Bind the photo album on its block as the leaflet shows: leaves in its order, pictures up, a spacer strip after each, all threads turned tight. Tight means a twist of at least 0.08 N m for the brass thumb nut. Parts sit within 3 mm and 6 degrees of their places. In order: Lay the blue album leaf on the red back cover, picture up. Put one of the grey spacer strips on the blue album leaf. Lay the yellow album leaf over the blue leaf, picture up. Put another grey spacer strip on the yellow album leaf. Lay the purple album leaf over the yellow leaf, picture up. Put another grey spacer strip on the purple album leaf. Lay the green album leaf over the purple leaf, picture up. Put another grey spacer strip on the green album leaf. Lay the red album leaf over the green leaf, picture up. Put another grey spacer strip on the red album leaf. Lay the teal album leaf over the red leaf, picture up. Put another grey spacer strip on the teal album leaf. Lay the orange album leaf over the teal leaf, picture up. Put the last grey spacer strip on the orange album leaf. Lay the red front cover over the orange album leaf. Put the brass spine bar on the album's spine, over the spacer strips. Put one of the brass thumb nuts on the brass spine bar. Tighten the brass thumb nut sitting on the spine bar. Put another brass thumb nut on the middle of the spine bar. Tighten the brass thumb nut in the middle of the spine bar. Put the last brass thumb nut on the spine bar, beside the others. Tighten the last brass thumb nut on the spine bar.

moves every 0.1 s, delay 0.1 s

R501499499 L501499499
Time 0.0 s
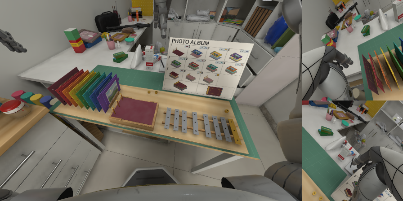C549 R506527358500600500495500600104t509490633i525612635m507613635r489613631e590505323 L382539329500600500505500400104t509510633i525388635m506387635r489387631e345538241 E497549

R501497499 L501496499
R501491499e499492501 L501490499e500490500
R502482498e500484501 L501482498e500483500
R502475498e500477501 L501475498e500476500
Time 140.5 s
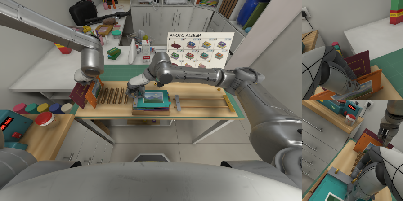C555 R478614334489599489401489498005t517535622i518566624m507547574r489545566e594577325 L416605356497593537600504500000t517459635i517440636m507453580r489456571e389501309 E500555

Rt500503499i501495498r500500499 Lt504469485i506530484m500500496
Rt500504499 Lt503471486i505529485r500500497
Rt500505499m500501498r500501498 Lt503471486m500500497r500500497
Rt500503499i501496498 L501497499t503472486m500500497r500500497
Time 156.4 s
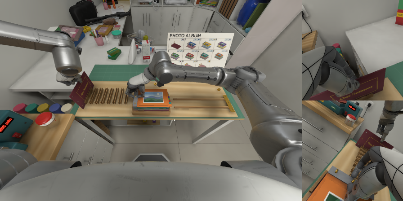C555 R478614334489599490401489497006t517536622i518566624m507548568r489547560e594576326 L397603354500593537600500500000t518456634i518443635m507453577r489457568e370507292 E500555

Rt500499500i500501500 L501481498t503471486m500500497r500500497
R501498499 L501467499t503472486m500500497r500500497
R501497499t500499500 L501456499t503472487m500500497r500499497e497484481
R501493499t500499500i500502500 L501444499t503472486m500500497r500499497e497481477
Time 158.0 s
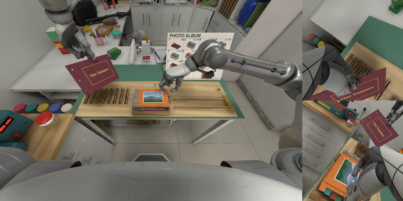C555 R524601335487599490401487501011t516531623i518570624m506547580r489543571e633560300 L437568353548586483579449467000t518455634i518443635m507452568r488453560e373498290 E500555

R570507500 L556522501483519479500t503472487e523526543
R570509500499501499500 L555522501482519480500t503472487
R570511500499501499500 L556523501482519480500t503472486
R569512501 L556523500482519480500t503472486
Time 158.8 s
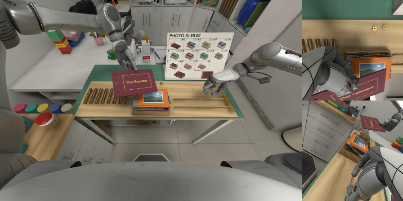C555 R581609335486598489401486504011t516531623i518570624m506547580r489543572e650547267 L483583351553530421521405477000t518456634i518443635m507452568r488453560e398526325 E500555

R568517499e502501492 L542535497487513486500t503472486
R559519499 L528533497491508490500t503472486
R549519499 L516531497494505494500t503472486
R535519499 L507520498t502472487
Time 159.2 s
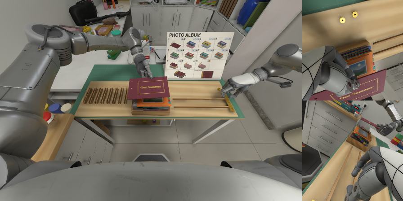C555 R607615335485598489401486504011t516531623i518570624m506547580r489543572e651545261 L499595350540505408498400494000t518456634i518443635m507452568r488453560e417546335 E500555

R522520498 L502515497t502472487
R511516499 L500508498500500499500t502472487
R504510499 Lt502472487
R501505499 Lt502472486
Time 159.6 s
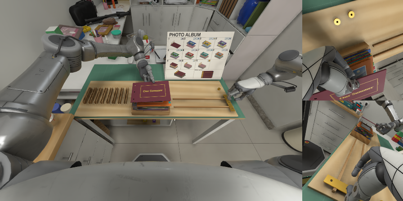C555 R618623335486598488401486503011t516531623i518570624m506547580r489543572e651550262 L501601350538501407495400496000t518456634i518443635m507452568r488453560e420552335 E500555

Lt502472486
Lt502472486
Lt502472487
Lt502472487
Lt502472487
Lt502472487
Lt502472486
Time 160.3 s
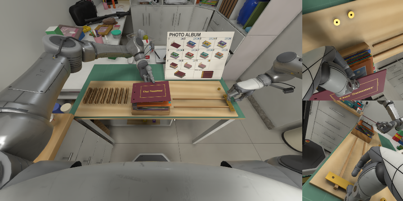C555 R618624335486598488401487503011t516531623i518570624m506547580r489543572e651551262 L502601350538501407495400496000t518456634i518443635m507452568r488453560e421552335 E500555

R498498499 L498499499t502472486
Lt502472487
R498498499 Lt502472487
L498499498t502472487
Lt502472487
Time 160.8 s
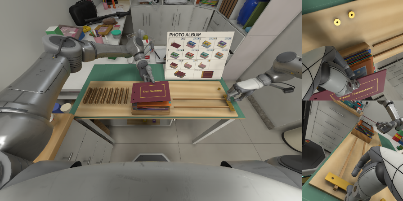C555 R618624335486598488401487503011t516531623i518570624m506547580r489543572e651550262 L501601350538501407495400496000t518456634i518443635m507452568r488453560e420552335 E500555

Lt502472486
Lt502472486
Lt502472486
Lt502472487
Lt502472487
Lt502472487
R499500499 L499500499t502472487
R499504499 L500503499t502472486
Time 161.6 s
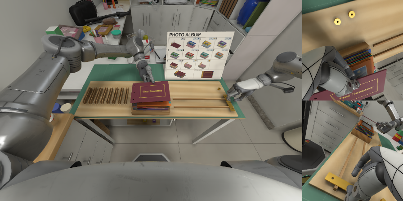C555 R618624335486598488401487503011t516531623i518570624m506547580r489543572e651550262 L501601350538501407495400496000t518456634i518443635m507452568r488453560e420552335 E500555

R499508499 L500506498500500499500t502472486
R499510499 L500507498t502472486
R499510499 L499508498500499498500t502472487
R499508499 L499509498t502472487i506529484
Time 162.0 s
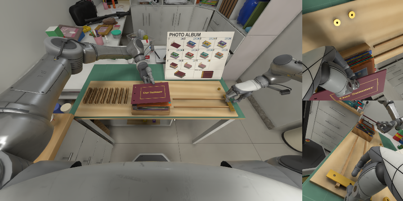C555 R618628335486598488401487503011t516531623i518570624m506547580r489543572e651552263 L501604350538501407494400496000t518456634i518443635m507452568r488453560e420554335 E500555

R499505499 L499508498t502472487
L499505499t502472487
L499503499t502472487
Lt502472487
